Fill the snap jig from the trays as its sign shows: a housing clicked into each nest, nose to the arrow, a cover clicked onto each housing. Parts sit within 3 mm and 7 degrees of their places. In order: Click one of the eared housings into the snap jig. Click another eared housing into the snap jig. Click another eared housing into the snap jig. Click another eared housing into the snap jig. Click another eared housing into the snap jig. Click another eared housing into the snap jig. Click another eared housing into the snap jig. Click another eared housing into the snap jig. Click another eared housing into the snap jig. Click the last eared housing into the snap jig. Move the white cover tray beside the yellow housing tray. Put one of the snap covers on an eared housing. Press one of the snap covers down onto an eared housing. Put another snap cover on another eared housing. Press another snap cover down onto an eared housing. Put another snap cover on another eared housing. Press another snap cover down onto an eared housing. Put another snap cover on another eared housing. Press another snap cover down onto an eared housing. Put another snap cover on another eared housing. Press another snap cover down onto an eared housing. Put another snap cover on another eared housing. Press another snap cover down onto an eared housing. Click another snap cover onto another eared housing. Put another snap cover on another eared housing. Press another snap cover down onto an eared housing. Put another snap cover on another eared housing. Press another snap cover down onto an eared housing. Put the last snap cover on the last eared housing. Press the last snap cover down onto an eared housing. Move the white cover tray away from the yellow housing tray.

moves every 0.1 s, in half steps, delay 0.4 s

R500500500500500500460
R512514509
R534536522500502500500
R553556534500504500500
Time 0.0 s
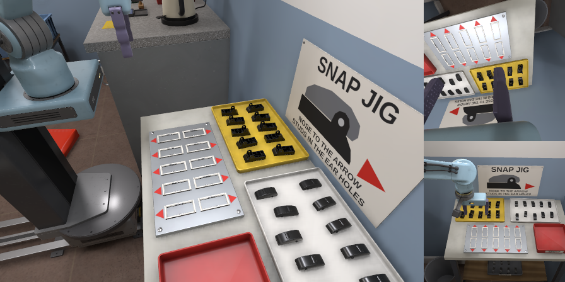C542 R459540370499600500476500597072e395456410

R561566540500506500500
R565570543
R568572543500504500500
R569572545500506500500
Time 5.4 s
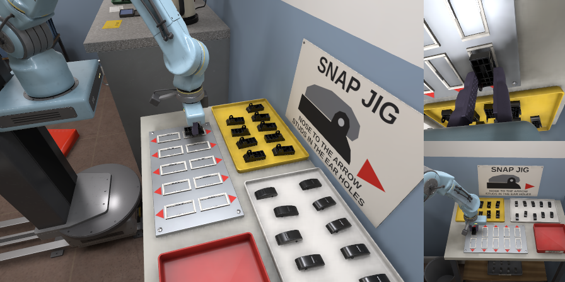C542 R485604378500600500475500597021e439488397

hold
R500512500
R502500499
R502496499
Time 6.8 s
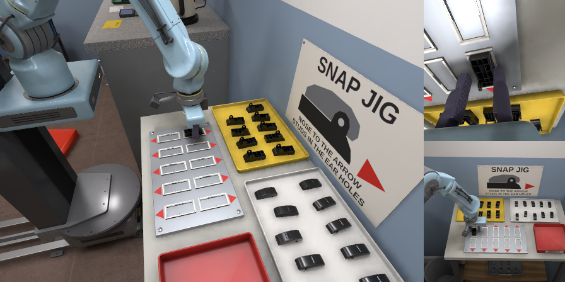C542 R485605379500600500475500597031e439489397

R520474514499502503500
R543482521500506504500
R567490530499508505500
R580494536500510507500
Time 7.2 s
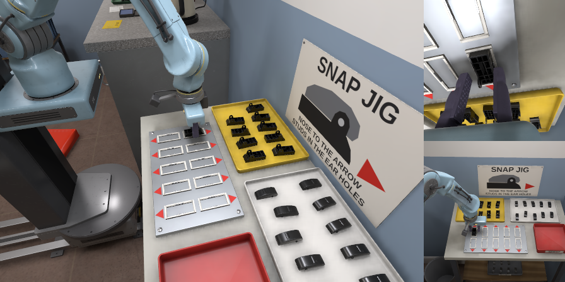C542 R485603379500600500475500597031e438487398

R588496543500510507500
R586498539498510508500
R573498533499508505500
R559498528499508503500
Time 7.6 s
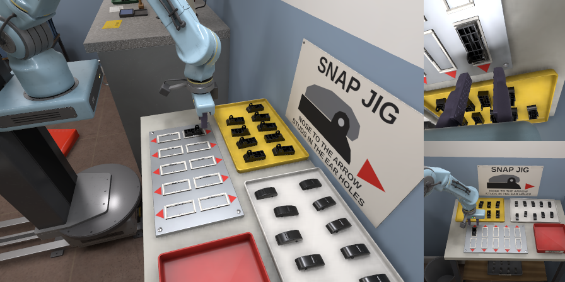C542 R494599383497600499479500598031e441489403

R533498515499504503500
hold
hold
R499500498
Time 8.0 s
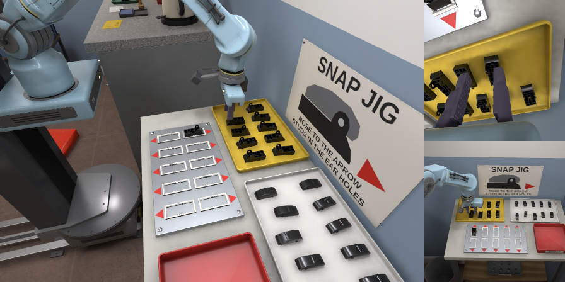C542 R512598391492600499486500599031e451500410

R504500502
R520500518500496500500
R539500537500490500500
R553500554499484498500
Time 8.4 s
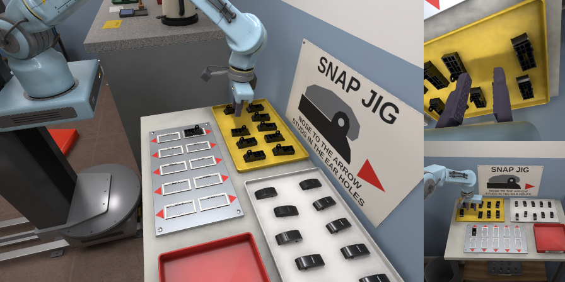C542 R516598393490600499488500599031e453504411

R559500560499482498500
R556500558502484499500
R545502543502488499500
R522500522500494500500
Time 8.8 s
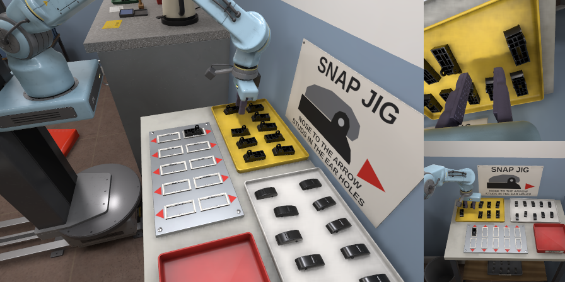C542 R520598397490600498484500599031e455507413

R502502499500500500500
R500502500
hold
hold
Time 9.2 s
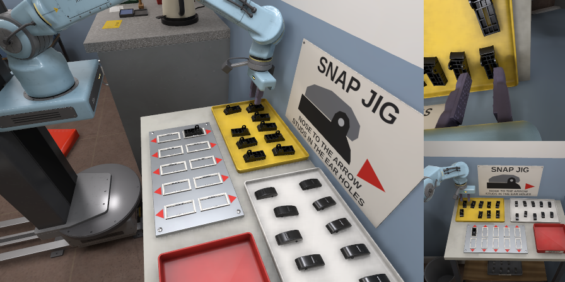C542 R530598408491600497474500596031e459517419

hold
R502504503504498491500
R504506507507498480500
R503508505506498478500
R502514508505498481500
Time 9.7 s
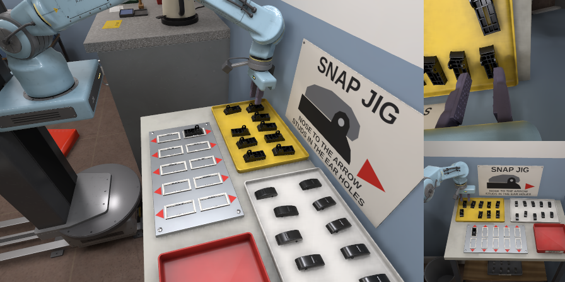C542 R531598408491600497473500596031e459517419

R503528505
R503532501
R503532501
R503522501502500499469
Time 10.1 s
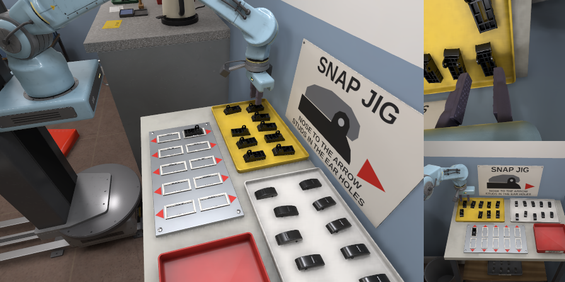C542 R531599409502600501472500596031e457512417

R502510499
R501504495
hold
hold
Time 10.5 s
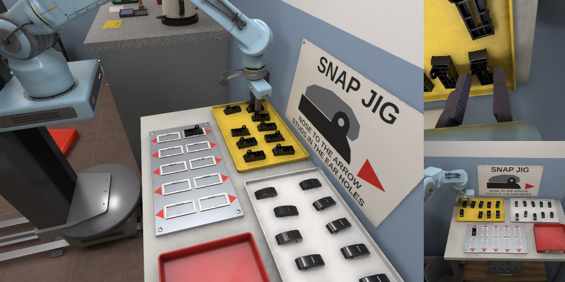C542 R532605410507600502472500596031e458513416

hold
hold
hold
R496474498
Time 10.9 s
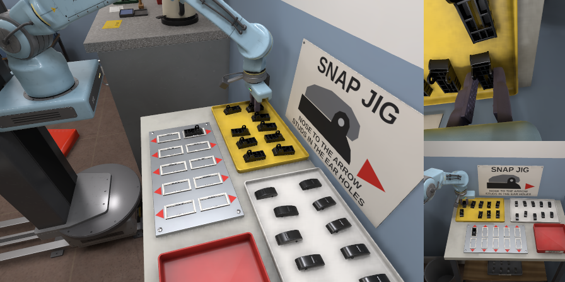C542 R532607409507600503471499596021e458514416

R489452493
R462450479
R435468465500502500500
R414482454
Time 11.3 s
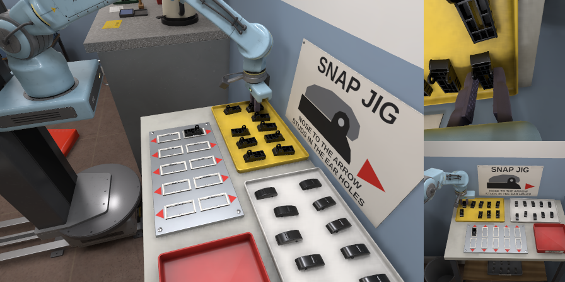C542 R532606409507600503471499596021e458514416

R406494449498502501500
R404500448498502501500
R405500450
R404500448500502500500
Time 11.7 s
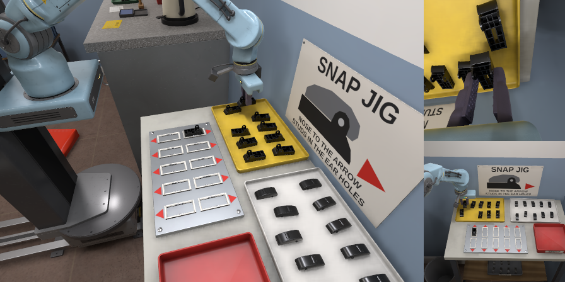C542 R522597404508600503472500596021e452502413

R404500448
R404500448501502502500
R405500447
R406504449500502500500
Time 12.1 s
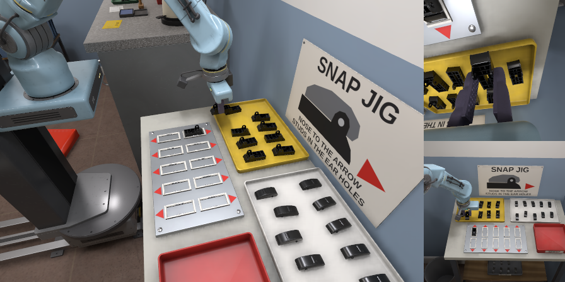C542 R501597393508600502473500596021e442489406

R411508453
R435520465
R463528478
R486522492
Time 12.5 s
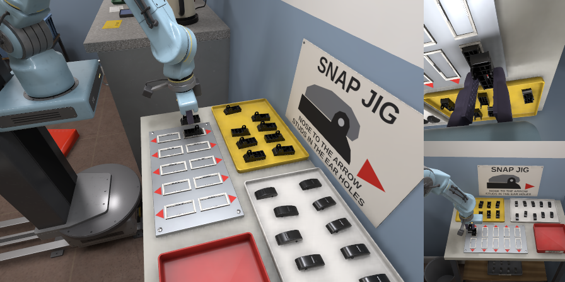C542 R480597381508600502475500597021e432481397

hold
R500500500
hold
hold
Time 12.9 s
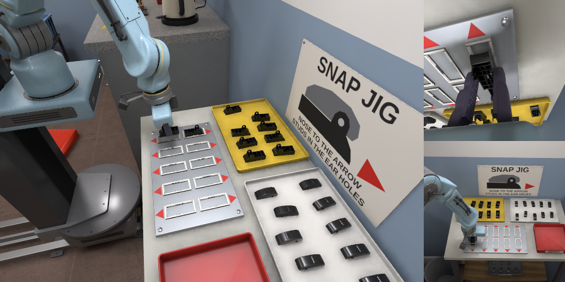C542 R468602375508600502475500597021e426479390

hold
R500508500500502500500
R498516501
R498522501
R498522501
R498518501501500502500
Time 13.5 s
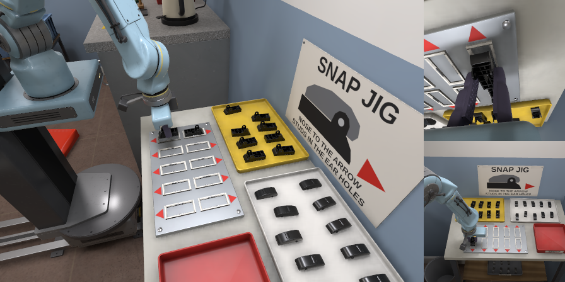C542 R468602374508600502475500597021e426480389

R498520501
R499522503
R499520503
R499510503
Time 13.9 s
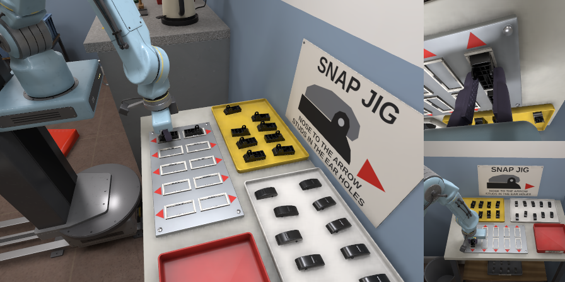C542 R468605374508600502476500597021e428482388

R500498500501500502500
R500496500
hold
hold
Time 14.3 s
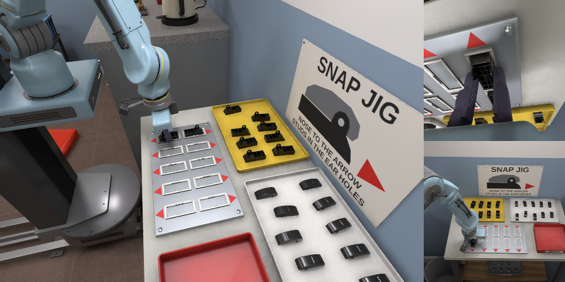C542 R468605374508600502476500597021e428482388

R501498502500500500510
hold
R500500500
R498502501
R498498501
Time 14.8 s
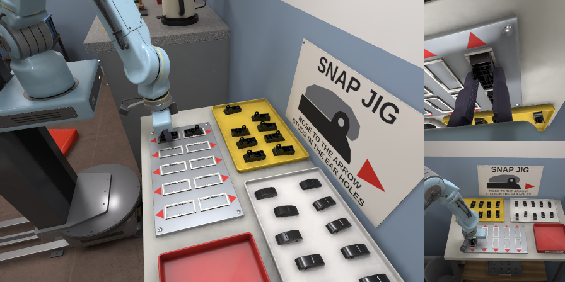C542 R468605374508600502476500597021e428482388

R499492503
R499480503
R501472506
R517474518
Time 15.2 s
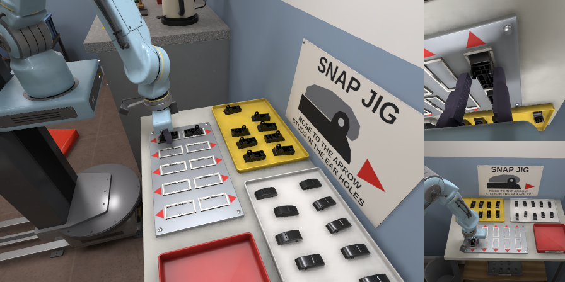C542 R468605375508600502476500597031e428482388

R538484529500498500500
R561492543501496502500
R573496552501494502500
R579498558500494500500
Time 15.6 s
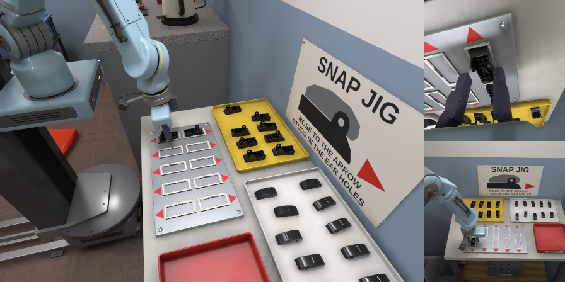C542 R468601375508600502476500597031e426479390

R579498558499494498500
R581498557500494500500
R581500557500494500500
R581500557500494500500
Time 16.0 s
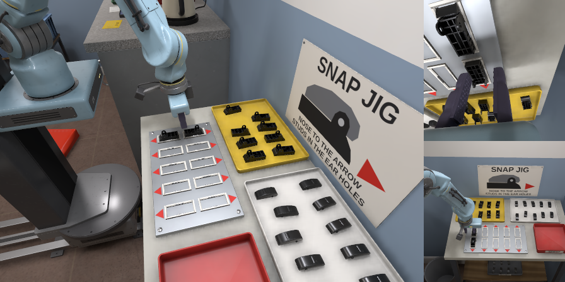C542 R480599384507600503473499596031e431480397

R579498558500496500500
R568498548500496500500
R552498536499496498500
R528500520
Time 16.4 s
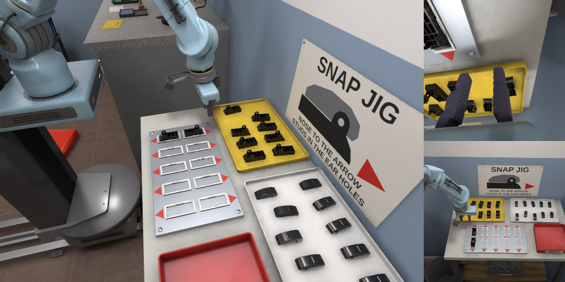C542 R497598396507600503469500595031e440486406

hold
R502500499502500499500
hold
hold
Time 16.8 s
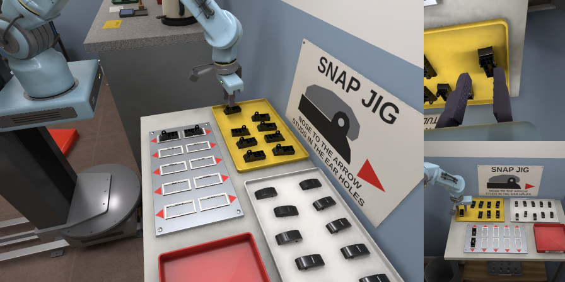C542 R512598407507600502466500594031e446493413

R500514500
R502526499
R503534501
R503534501
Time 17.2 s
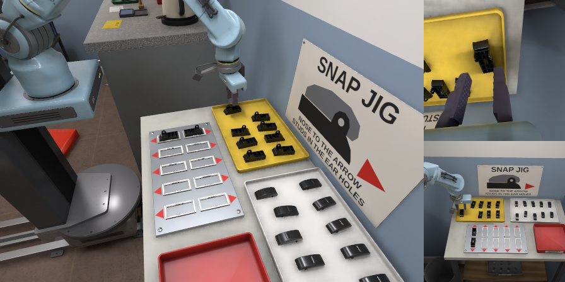C542 R513598407507600503466500594031e447494413

R503526501
R502516499500500500469
R502508499
R502502496
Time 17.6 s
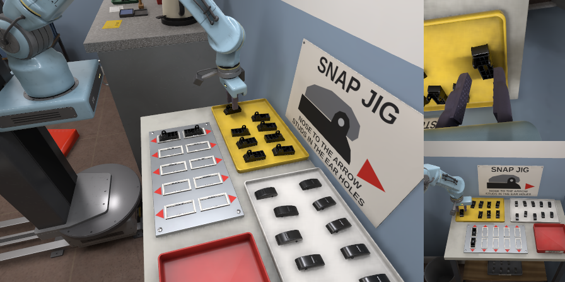C542 R513603407507600503466500594031e449497413

hold
hold
hold
R494474494
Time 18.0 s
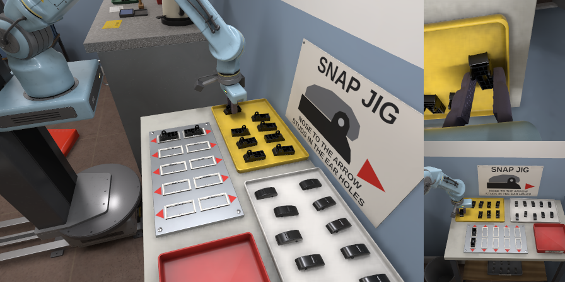C542 R514607407507600503466500594021e450500412

R486450485
R466450462500502500500
R445468440500504500500
R432484426500506500500
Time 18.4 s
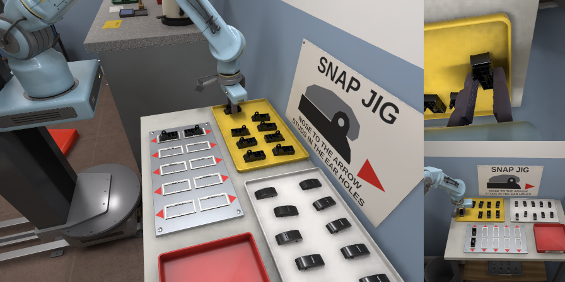C542 R514607407507600503466500594021e450500412

R429494424
R429500421500504500500
R428502419500506500500
R428500419498506501500
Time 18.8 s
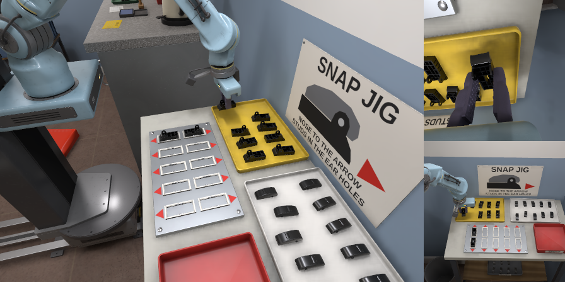C542 R507598399508600503467500594021e444491408

R428500422499504503500
R429502421501504502500
R430508423500506500500
R446520441
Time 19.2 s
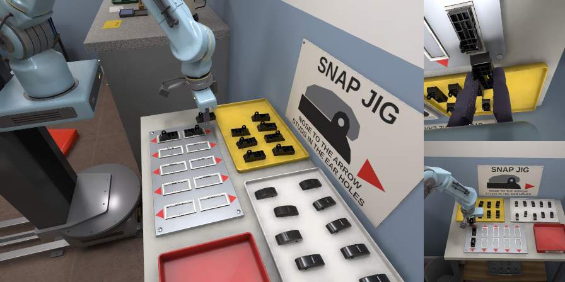C542 R492597382508600503471500596021e435485397

R466528462500502500500
R484522481
hold
hold
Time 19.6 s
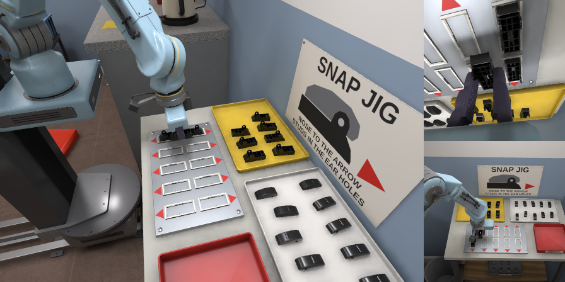C542 R476598365507600502475500597021e427482386

hold
R500510500
R499518498
R497522499
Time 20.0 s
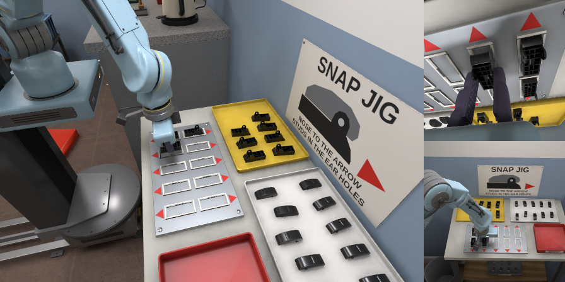C542 R471602360507600502475499597021e426484381

R498522501
R498518501
R498522501
R498522501
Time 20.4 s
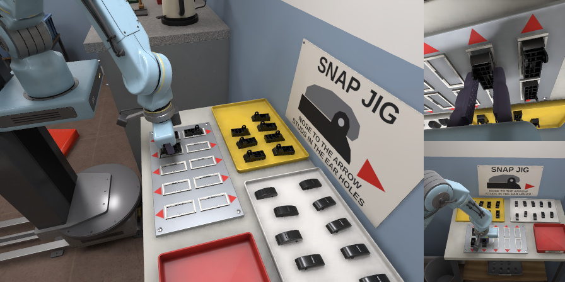C542 R471604360507600502475500597021e427485381

hold
R500510500
R500498500
R500494500
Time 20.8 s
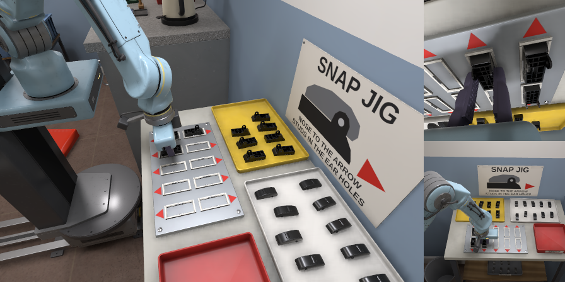C542 R471605360508600502475500597021e427486380

hold
hold
R500496500500502500510
R500498500
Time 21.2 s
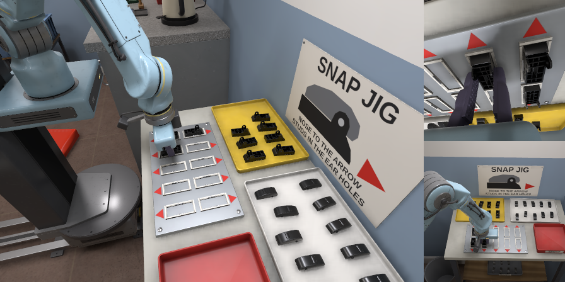C542 R471605360508600502475500597021e427486380

hold
hold
R500498500
R499492503
R498480504
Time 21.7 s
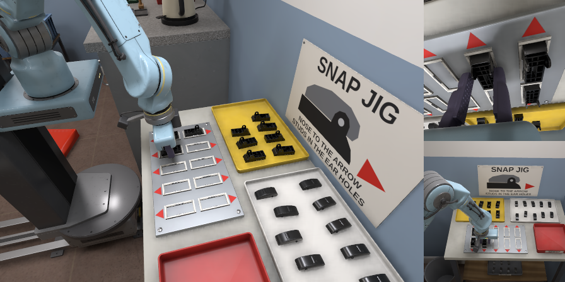C542 R471605360508600502476500597031e427485381

R501472506
R527474514501500502500
R554482524500502504500
R579492534500504504500
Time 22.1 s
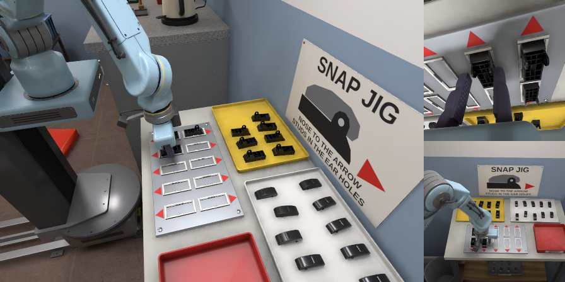C542 R471604361508600502476500597031e427485381

R594496540499506505500
R601498540499506505500
R605498542498506504500
R604498541498506504500
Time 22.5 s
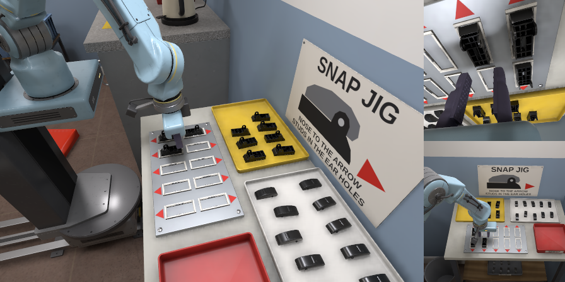C542 R479599364506600502477499597031e428483385

R602500542499506505500
R586500535500506504500
R569500529499504503500
R540500516
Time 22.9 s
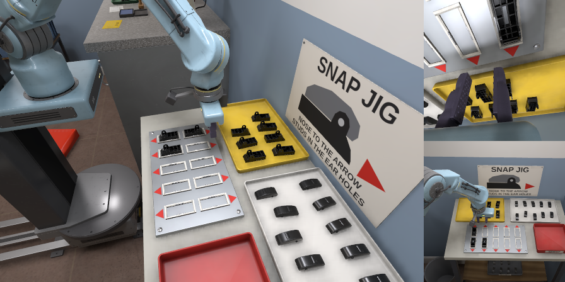C542 R501598373502600500482500598031e440492394

hold
hold
hold
R500512500
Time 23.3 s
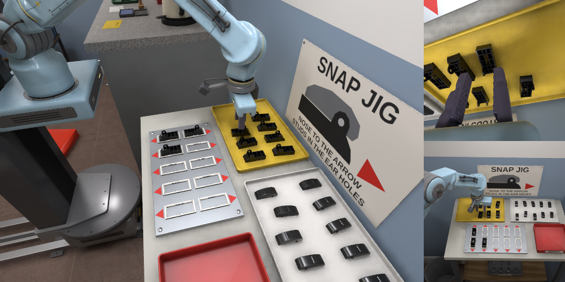C542 R518598380499600500485500599031e451504401

R500526500
R500534500
R500534500
R500526500
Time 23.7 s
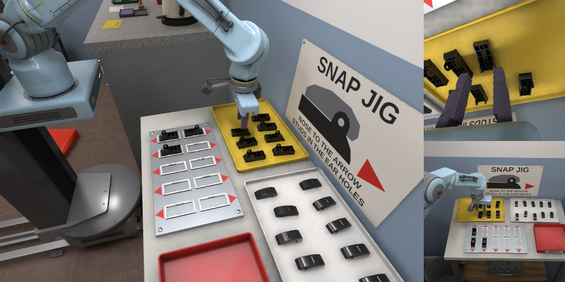C542 R519598380499600499485500599031e452506402

R500516500500500500469
R499508498
R500502496
hold
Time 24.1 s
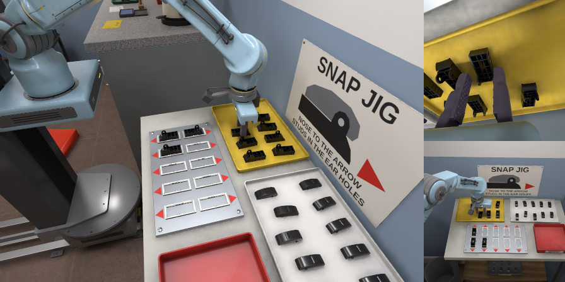C542 R519605381499600500485500599031e453509401

hold
hold
R496478498
R487456494
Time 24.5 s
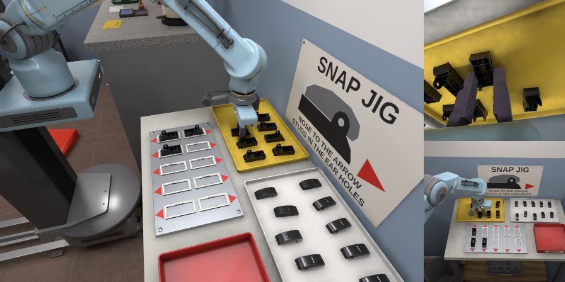C542 R519607380499600500485500599021e454510401

R464452482500498500500
R442464469500494500500
R424480459500492500500
R419494458500492500500
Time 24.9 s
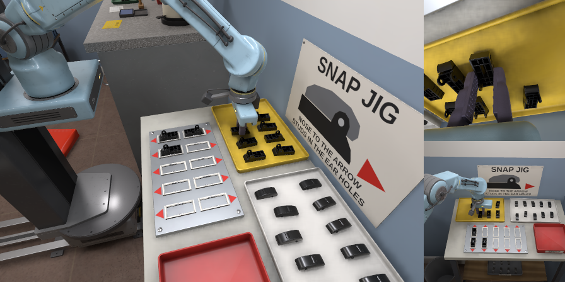C542 R518604380499600500485500599021e453509401

R419504458500492500500
R423508460500492500500
R439520469
R463528480501496502500
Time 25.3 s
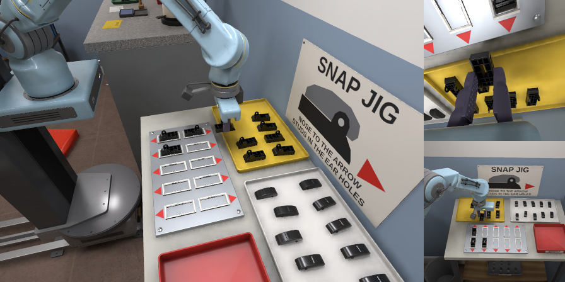C542 R505597373499600499481500598021e445497397

R483520491
R495506496500500500500
hold
hold
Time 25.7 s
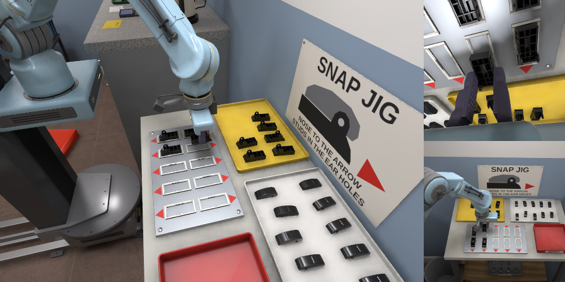C542 R490600365499600500476500597021e438491391

R500508500
R498518501
R498524501
R498522501
R498520501
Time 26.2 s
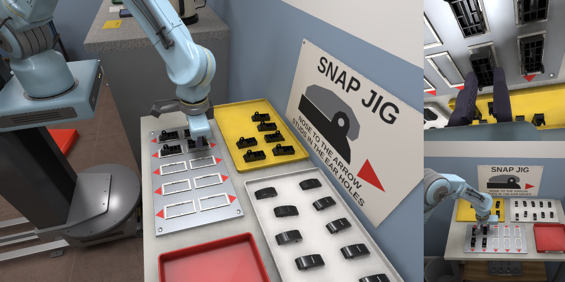C542 R489602364499600500476500597021e438492389

R498524501500498500500
R498526501
R498524501
R500512500
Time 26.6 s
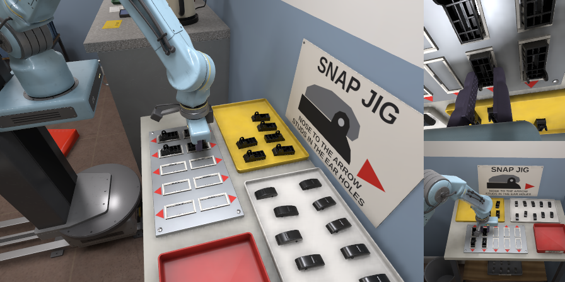C542 R489605364499600500476500597021e439494389

R500498500
R500496500
hold
hold
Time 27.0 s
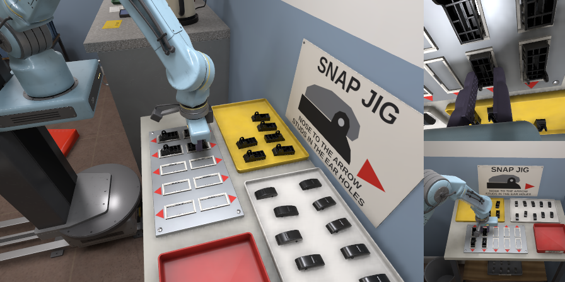C542 R489605364500600499475501597021e439494389

R502498499500500500510
hold
R500500500
R500500500
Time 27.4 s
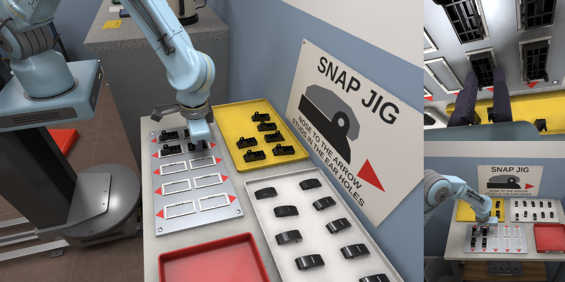C542 R489605364500600499475500597021e439493389

R500498500
R499492503
R498480504
R503472505
R527474507501500497500
